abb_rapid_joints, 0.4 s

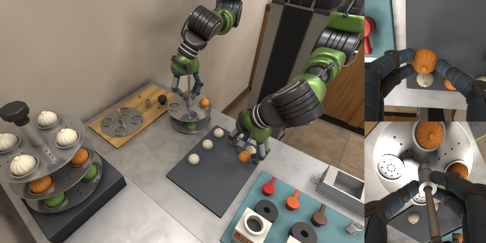R joints -29 4 105 -25 -82 -130, 490 -36 127, -4 9 -100, -92 37 7, 10, tips 0 -14 144, 12 14 145, -12 12 146. L joints 11 6 93 40 -98 94, 506 235 75, 0 0 -100, 17 -99 0, 25, tips 0 21 145, 12 -21 147, -12 -20 147. Torso joints 762. Base. Camera 876 417 575, -44 -57 -70, -77 64 -3
T_ROB_R: MoveAbsJ [-28.5,3.9,104.6,-25.1,-82.2,-130.4], vmax, fine, tool0;
T_ROB_R: g_MoveTo 9.7;
T_ROB_R: Set_thumb [0.0,-13.7,144.1];
T_ROB_R: Set_index [11.5,13.7,145.4];
T_ROB_R: Set_middle [-11.5,12.5,145.7];
T_ROB_L: MoveAbsJ [11.4,5.9,92.9,40.3,-97.6,94.4], vmax, fine, tool0;
T_ROB_L: g_MoveTo 25.1;
T_ROB_L: Set_thumb [0.0,21.4,145.4];
T_ROB_L: Set_index [11.5,-21.0,146.6];
T_ROB_L: Set_middle [-11.5,-20.5,146.6];
Set_torso [761.6];
Set_base [0.0,0.0,0.0];

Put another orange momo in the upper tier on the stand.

T_ROB_R: MoveAbsJ [-28.4,4.0,105.2,-25.0,-82.8,-130.8], vmax, fine, tool0;
T_ROB_R: g_MoveTo 15.1;
T_ROB_R: Set_thumb [0.0,-17.4,144.2];
T_ROB_R: Set_index [11.5,17.2,145.5];
T_ROB_R: Set_middle [-11.5,15.9,145.7];
T_ROB_L: MoveAbsJ [11.2,5.9,93.2,40.3,-97.7,94.8], vmax, fine, tool0;
T_ROB_L: g_MoveTo 10.7;
T_ROB_L: Set_thumb [0.0,13.6,143.3];
T_ROB_L: Set_index [11.5,-15.5,145.5];
T_ROB_L: Set_middle [-11.5,-14.6,145.2];
